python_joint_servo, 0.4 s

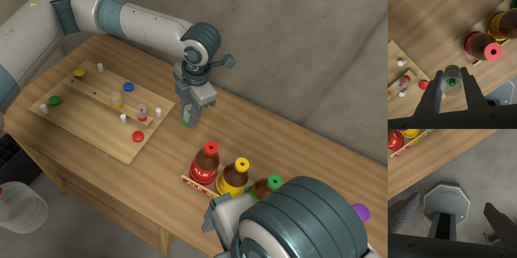R joints 104 18 -80 117 -72 96 -78, 442 -4 388, 0 0 -100, 0 -100 0, 128. L joints 82 64 -79 111 88 -94 56, 542 387 234, -1 0 -100, 16 -99 0, 34. Torso joints 803. Base. Camera 334 -5 848, 28 48 -83, 92 -37 10
right.servo_j([1.811, 0.308, -1.401, 2.048, -1.256, 1.677, -1.366])
right.gripper.move(0.128)
left.servo_j([1.423, 1.113, -1.384, 1.946, 1.531, -1.647, 0.986])
left.gripper.move(0.034)
torso.move(0.803)
base.move(0.000, 0.000, 0.000)

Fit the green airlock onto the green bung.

right.servo_j([1.815, 0.308, -1.398, 2.046, -1.251, 1.679, -1.366])
left.servo_j([1.492, 0.847, -1.419, 1.788, 1.539, -1.671, 1.095])
left.gripper.move(0.024)
torso.move(0.801)
